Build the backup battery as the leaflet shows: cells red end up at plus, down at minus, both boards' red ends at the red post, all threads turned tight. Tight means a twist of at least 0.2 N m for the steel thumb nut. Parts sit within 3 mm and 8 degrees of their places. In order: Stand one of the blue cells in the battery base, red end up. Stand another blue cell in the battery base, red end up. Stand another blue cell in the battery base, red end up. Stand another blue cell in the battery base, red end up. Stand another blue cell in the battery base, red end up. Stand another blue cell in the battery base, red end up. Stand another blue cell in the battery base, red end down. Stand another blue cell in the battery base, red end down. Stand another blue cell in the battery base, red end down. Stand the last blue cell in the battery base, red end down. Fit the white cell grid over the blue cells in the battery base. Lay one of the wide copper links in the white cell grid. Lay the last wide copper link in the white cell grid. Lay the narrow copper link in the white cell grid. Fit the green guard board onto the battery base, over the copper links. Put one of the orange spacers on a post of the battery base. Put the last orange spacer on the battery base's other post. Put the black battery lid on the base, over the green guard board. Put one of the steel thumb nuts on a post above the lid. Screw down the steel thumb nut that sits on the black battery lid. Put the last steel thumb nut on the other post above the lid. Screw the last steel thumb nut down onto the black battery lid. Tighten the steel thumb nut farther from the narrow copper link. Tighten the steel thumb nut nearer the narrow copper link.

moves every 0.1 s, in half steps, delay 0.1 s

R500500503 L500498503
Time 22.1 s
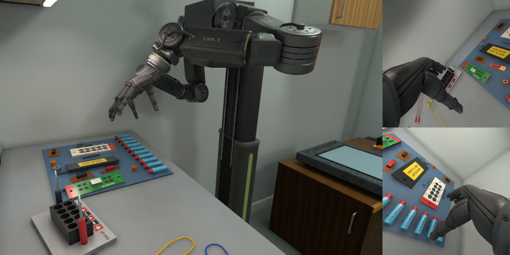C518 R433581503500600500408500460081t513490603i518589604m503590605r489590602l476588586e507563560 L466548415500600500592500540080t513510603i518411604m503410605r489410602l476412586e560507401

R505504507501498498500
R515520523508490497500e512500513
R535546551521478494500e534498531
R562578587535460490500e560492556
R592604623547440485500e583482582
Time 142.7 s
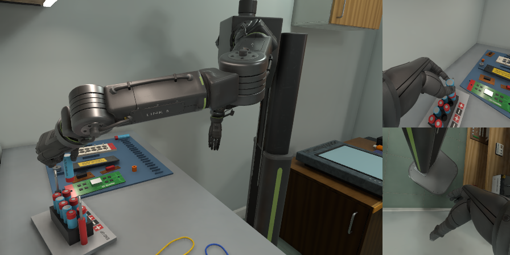C518 R536626566501580560495560420081t513490603i518589604m503590605r489590602l476588586e601548574 L434570377494582556600502507006t514475605i514449606m506463553r492464547l482465543e527521380

L503526500t501485495
hold
hold
hold
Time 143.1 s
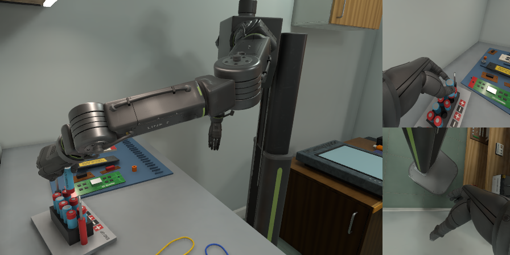C518 R536626566501580560495560420081t513490603i518589604m503590605r489590602l476588586e601548574 L434575376494582557600502509006t514474605i514449606m506463553r492464547l482465543e525523381

hold
hold
hold
L500496506
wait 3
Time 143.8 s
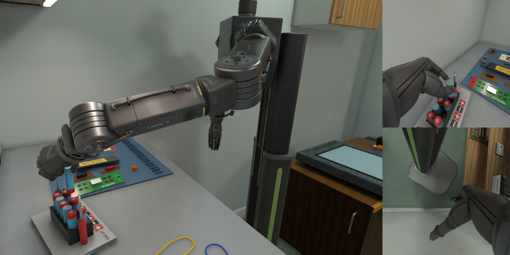C518 R536626566501580560495560420081t513490603i518589604m503590605r489590602l476588586e601548574 L434575377494582557600502509006t514474605i514449606m506463553r492464547l482465543e525523381

hold
L500516503497500500500
L499534502495500503500
L499550502
L499552502
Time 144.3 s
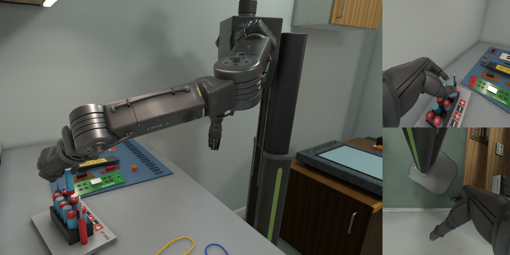C518 R536626566501580560495560420081t513490603i518589604m503590605r489590602l476588586e601548574 L433577377494583556600502509006t514474605i514449606m506463553r492464547l482465543e525524382

L500538503
hold
L502506501
hold
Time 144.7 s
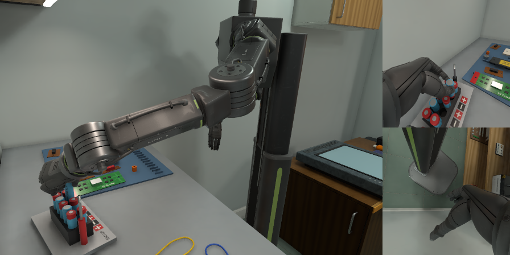C518 R536626566501580560495560420081t513490603i518589604m503590605r489590602l476588586e601548574 L433584377493583555600503509006t514474605i514449606m506463553r492464547l482465543e523528383

hold
hold
Lt500486496
hold
L502502501
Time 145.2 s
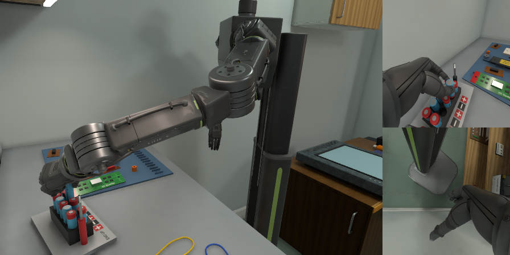C518 R536626566501580560495560420081t513490603i518589604m503590605r489590602l476588586e601548574 L433585377493583555600503509006t514474605i514449606m506463553r492464547l482465543e523528384

L502508501
L500512503
L500512503
hold
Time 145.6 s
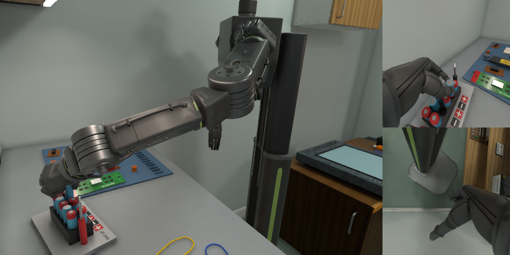C518 R536626566501580560495560420081t513490603i518589604m503590605r489590602l476588586e601548574 L433586377493583555600503509006t513475605i514449606m506463553r492464547l482465543e523529384

L502508501498500499500
hold
hold
hold
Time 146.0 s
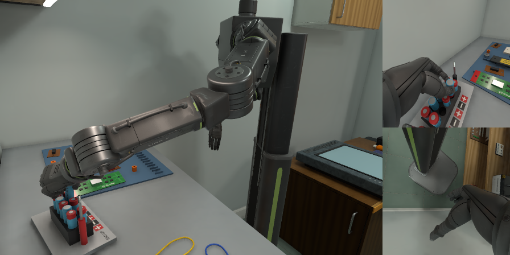C518 R537626566501580560495560420081t513490603i518589604m503590605r489590602l476588586e601548574 L433586377492583555600503509006t514475605i514449606m506463553r492464547l482465543e522529384

L500496503
L500488503
L500488503
hold
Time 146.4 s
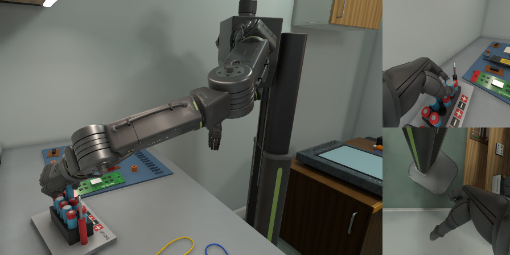C518 R536626566501580560495560420081t513490603i518589604m503590605r489590602l476588586e601548574 L433585377493584555600503509006t513475605i514449606m506463553r492464547l482465543e523529384

hold
hold
hold
hold
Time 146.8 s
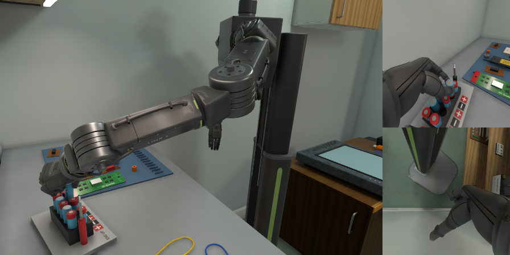C518 R536626566501580560495560420081t513490603i518589604m503590605r489590602l476588586e601548574 L433585377493583555600503509006t513475605i514449606m506463553r492464547l482465543e523528384

L500498500501500496500
L499498502502500491500
L499496502502500491500t502485495
L500498503
L500502503
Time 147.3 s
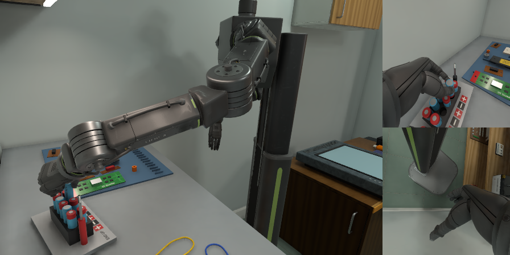C518 R536626566501580560495560420081t513490603i518589604m503590605r489590602l476588586e601548574 L433585377496583555600499509006t513475605i514449606m506463553r492464547l482465543e522528384

L502508501
L502512501
L502512501
hold
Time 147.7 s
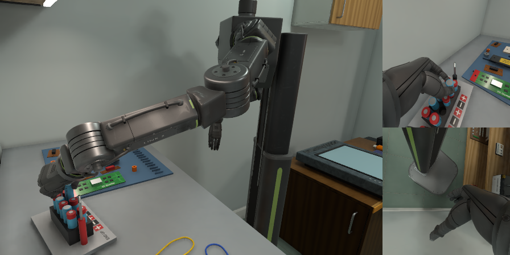C518 R536626566501580560495560420081t513490603i518589604m503590605r489590602l476588586e601548574 L433586377496583556600498509006t513474605i514449606m506463553r492464547l482465543e521529385

hold
hold
hold
L503506503t501493498i500507498
L503514503t501500500i500501500
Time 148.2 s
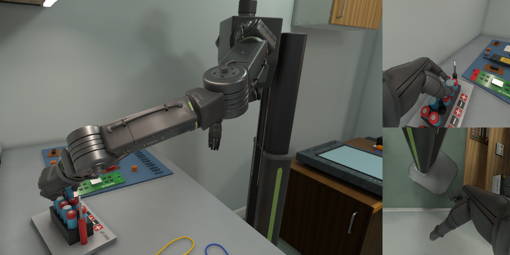C518 R536626566501580560495560420081t513490603i518589604m503590605r489590602l476588586e601548574 L433587377496583556600498509006t513475605i514449606m506463553r492464547l482465543e520529385

L500518503t500501500i500499500
L500516503t500501500i501498500
Lt500502500
L502498501t500503500i500498500
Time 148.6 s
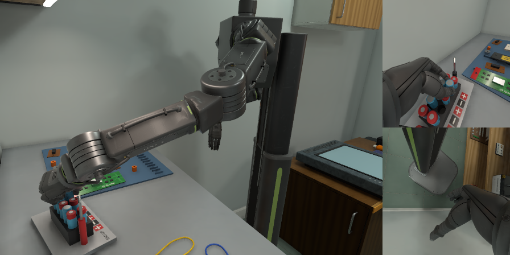C518 R536626566501580560495560420081t513490603i518589604m503590605r489590602l476588586e601548574 L433590377496583556600498509009t513477605i514447606m506463553r492464547l482465543e519531386

L503474503t500504500i499495500m500501503r500502502l500500502
L502448504t500501500i499496499m500500505r500503503l500501502
L501422517496502499500m500500506r500500504l500502505
L501410535490508499500m500500505r500500503l500501503
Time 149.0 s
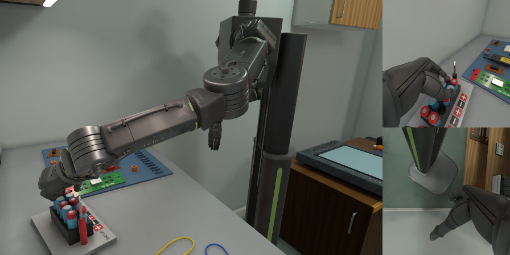C518 R536626566501580560495560420081t513490603i518589604m503590605r489590602l476588586e601548574 L433586377497583556600498509014t513479605i513443606m506463557r492466549l482466544e521529385

L500424571479514500500m500500502r500500502
L501450603470522501500m500500502r500500502l501500501e528452477
L500474629465526501500m500500502r500500502l501500501
L499488639462528502500
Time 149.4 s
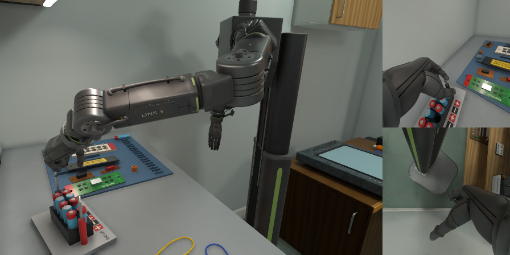C518 R537626566501580560495560420081t513490603i518589604m503590605r489590602l476588586e600548574 L433575388501589545600499501013t513479605i513442605m506463560r492466552l482467547e526522380

L501496643461528503500i500501500r500500502l500500501
L501498643461530506500l500500501
L501502643461530506500l500500501
L501504643461530509500r500500501l500500501
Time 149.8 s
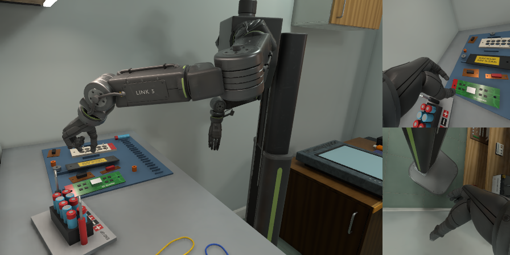C518 R536626566501580560495560420081t513490603i518589604m503590605r489590602l476588586e601549574 L433575407505596526599498488013t513479605i513443605m506463562r492466554l482467548e526519380

L501510643460528510500l500500501
L500512642461528512500r500501501
L501516643461528514500
L502518642463530516500e430538551
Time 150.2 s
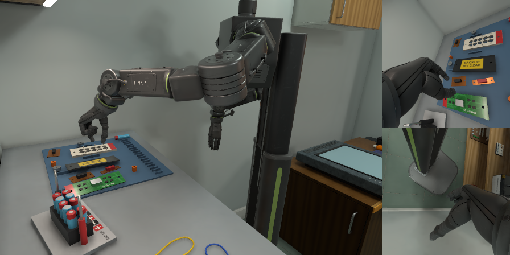C518 R536626566501580560495560420081t513490603i518589604m503590605r489590602l476588586e601548574 L432577431502600501596498470013t513479605i513443605m506463562r492466555l482467550e518523384

L502520642463530518500e428540559
L502522642463530518500e426542568
L504524640465528520500e428546578
L505526639465528520500e429546586
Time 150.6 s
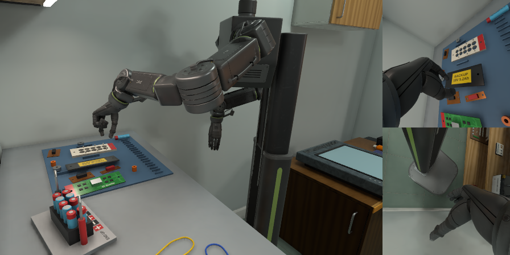C518 R536626566501580560495560420081t513490603i518589604m503590605r489590602l476588586e601548574 L432580450493598483590499457013t513479605i513443605m506463562r492467556l482467550e507529392

L507526640465528523500e433544593
L507526640466530524500
L507526640468530525500
L506526637469530526500
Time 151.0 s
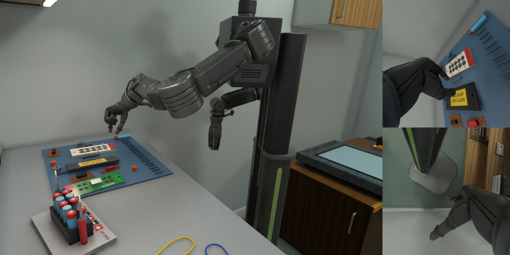C518 R536626566501580560495560420081t513490603i518589604m503590605r489590602l476588586e601548574 L432585475476590465581499442013t513479605i513443605m506463562r492467556l482467550e495536407

L508526638471530528500
L508526636471528528500e462528618
L508528636472528529500e468524620
L508528636473530532500e477520622
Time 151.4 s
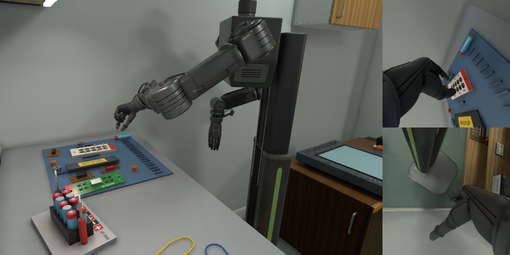C518 R536626566501580560495560420081t513490603i518589604m503590605r489590602l476588586e601548574 L431588494460580457573499431013t513479605i513443605m506463562r492467556l482467550e488543425

L507532633476530532500e488522621
L507536624477528530500e498520616
L508544599482522524500
L505548568487516518500
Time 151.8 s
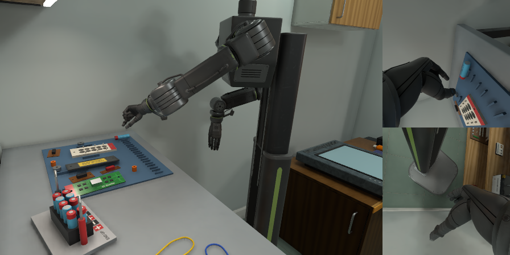C518 R536626567501580560495560420081t513490603i518589604m503590605r489590602l476588586e601548574 L431594517438563453560499420013t513479605i513443605m506463562r492467556l482467550e485546445

L504536535494510510500
L502522513
hold
hold
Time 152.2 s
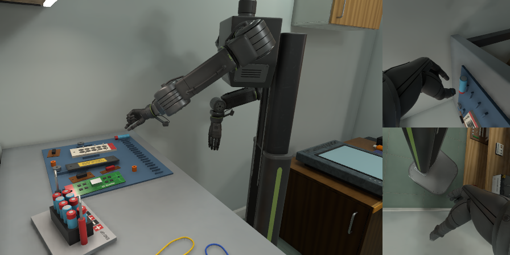C518 R536626567501580560495560420081t513490603i518589604m503590605r489590602l476588586e601548574 L431599524432557454555499417013t513479605i513443605m506463562r492467556l482467550e486549454

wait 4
L501500496
hold
hold
L503500497
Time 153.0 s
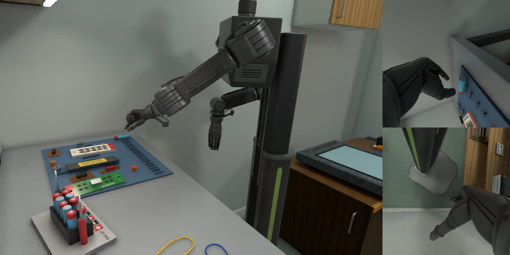C518 R536626567501580560495560420081t513490603i518589604m503590605r489590602l476588586e601548574 L431599524432557455555499417013t513479605i513443605m506463562r492467556l482467550e487549454

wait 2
L503516497t500502500i500497500
L501532496
L501544498
L501544498
